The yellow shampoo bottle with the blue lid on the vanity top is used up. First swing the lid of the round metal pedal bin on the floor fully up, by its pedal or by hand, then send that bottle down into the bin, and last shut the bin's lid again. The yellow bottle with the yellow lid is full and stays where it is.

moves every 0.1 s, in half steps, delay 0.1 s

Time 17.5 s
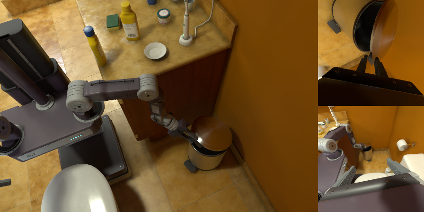C560 R374674274572561533548489413110e316630314 L525800369569567471572434518026e470689388

L553408543476474512500
L558412547479472512500
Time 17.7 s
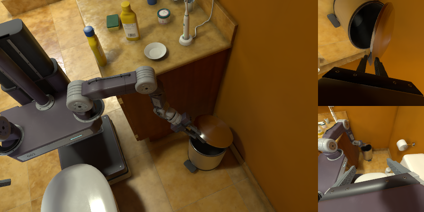C560 R374674274572561533548489413110e316630314 L530791373568568471573439530026e468681390

L564418553481472508500
L569426556483472507500
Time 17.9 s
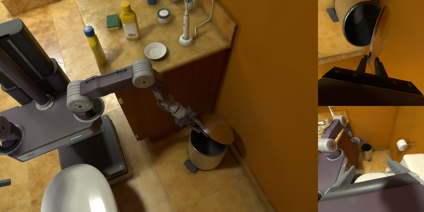C560 R374674274572561533548489413110e316630314 L536782378568569473572445542026e466675392

L573434561485470506500
L577442563488470504500
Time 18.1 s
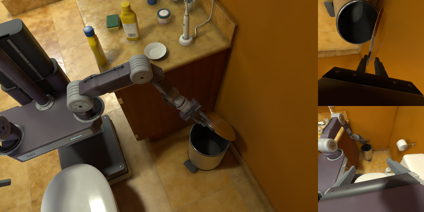C560 R374674274572561533548489413110e316630314 L542777382568569475570449550026e465674393

L580452568488470501500
L583460569487468499500
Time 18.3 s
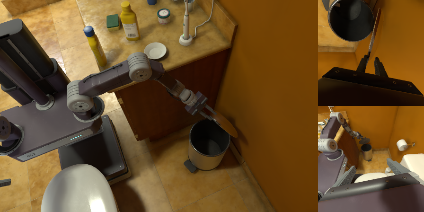C560 R374674274572561533548489413110e316630314 L549771389569569479565453559026e465673394

L584470570488466496500
L581478570490466493500
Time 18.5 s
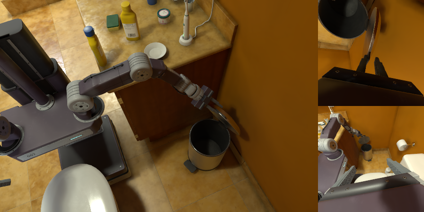C560 R374674274572561533548489413110e316630314 L560766398572568485556457570026e466678397

L568488558491470491500
L552494542493476493500
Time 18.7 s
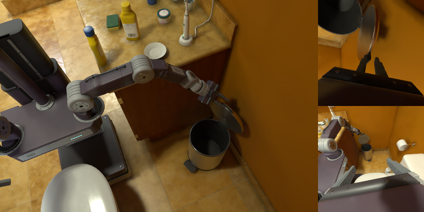C560 R374674274572561533548489413110e316630314 L568765405575566491547458578026e467684397

L536496526494484495500
L524498517495488496500
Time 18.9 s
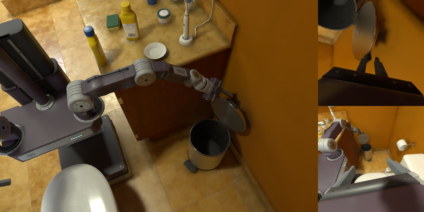C560 R374674274572561533548489413110e316630314 L573764409576564495540459582026e468689398

L511500509498494497500
L504500502
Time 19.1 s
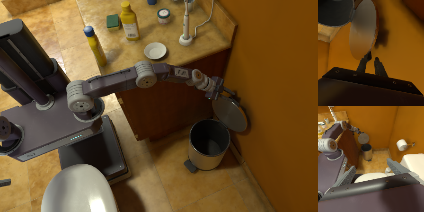C560 R374674274572561533548489413110e316630314 L575764411577563497537460584026e468691398

hold
hold
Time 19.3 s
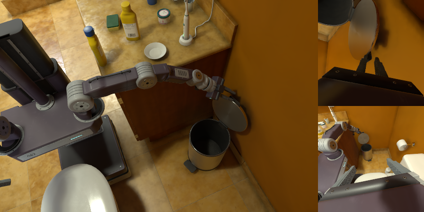C560 R374674274572561533548489413110e316630314 L575764411578563497536460584026e468692398

hold
L483486500500500500506
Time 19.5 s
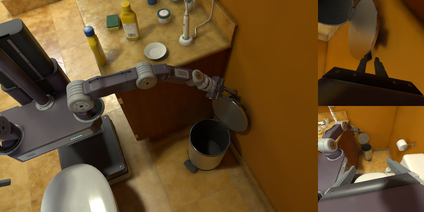C560 R374674274572561533548489413110e316630314 L575764411578563497536460584026e468692398

L464468501500498500500
L446444496504498502500
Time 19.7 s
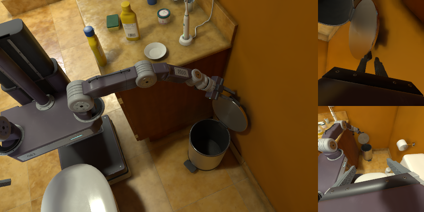C560 R374674274572561533548489413110e316630314 L572762411578563497536460584032e467685398

L431428490509498509500
L428418485511498512500
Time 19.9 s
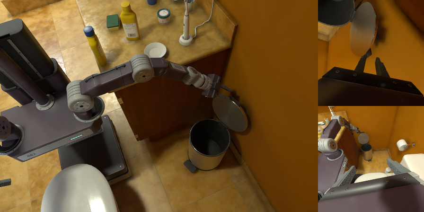C560 R374674274572561533548489413110e316630314 L566754410576564500536458583032e464673397

L427414483512500514540
L423418491511502512540
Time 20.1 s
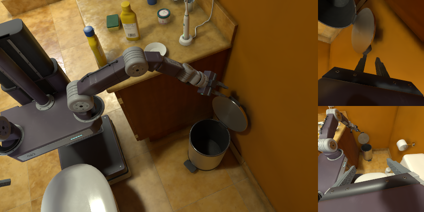C560 R374674274572561533548489413110e316630314 L561748409575567502537457582046e462667395

L418420499510506510519
L413426508506508508500
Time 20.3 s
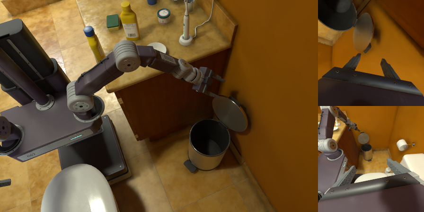C560 R374674274572561533548489413110e316630314 L552736408572569504540454579072e453651393

L410430515504508509500
L407436521504506509500
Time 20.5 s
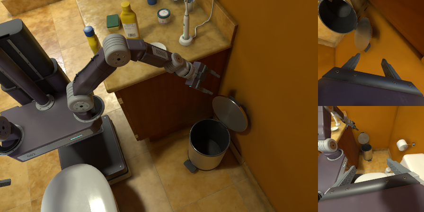C560 R374674274572561533548489413110e316630314 L543729410570571503543454578080e445643392

L406440527504504509500
L408440529504504509500
